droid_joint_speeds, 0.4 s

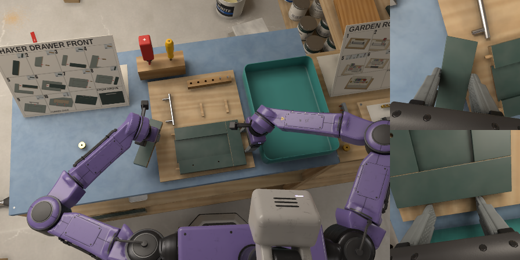R joints 102 32 58 105 81 64 -48, 457 -81 889, -2 15 -99, 99 13 0, 70. L joints 64 73 106 119 48 90 1, 472 280 940, 20 -8 -98, -33 -94 0, 49. Torso joints 796. Base. Camera 86 125 2066, 33 -1 -94, -4 -100 0

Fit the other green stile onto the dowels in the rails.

[0.00, 0.00, 0.00, 0.00, 0.00, 0.00, 0.01, 0.25, -0.13, -0.21, -0.17, 0.11, -0.44, 0.08, 1.00, 0.58, 0.000, 0.000, 0.000, 0.000]
